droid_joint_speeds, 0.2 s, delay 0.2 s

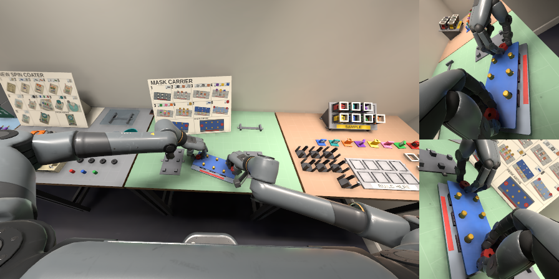R joints 14 60 -59 135 9 -58 55, 417 -95 43, 2 2 -100, 90 44 3, 14, tips 20 32 123, 25 61 124, 6 65 125, -14 43 56. L joints 57 64 -82 118 77 -33 -12, 478 68 43, 0 -1 -100, -24 97 -1, 16, tips 17 -30 123, 25 -63 124, 6 -63 125, -14 -43 57. Torso joints 721. Base. Camera 126 3 620, 62 2 -78, 3 -100 0

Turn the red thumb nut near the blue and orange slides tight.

[-0.02, -0.04, 0.00, 0.00, -0.06, -0.08, 0.06, 1.00, 0.000, 0.000, 0.000, 0.000, 0.000, 0.000, 0.000, 0.000, 0.000, 0.000, 0.000, 0.000, 0.00, 0.00, 0.00, 0.00, 0.00, 0.00, 0.00, 0.99, 0.000, 0.000, 0.000, 0.000, 0.000, 0.000, 0.000, 0.000, 0.000, 0.000, 0.000, 0.000, 0.000, 0.000, 0.000, 0.00]
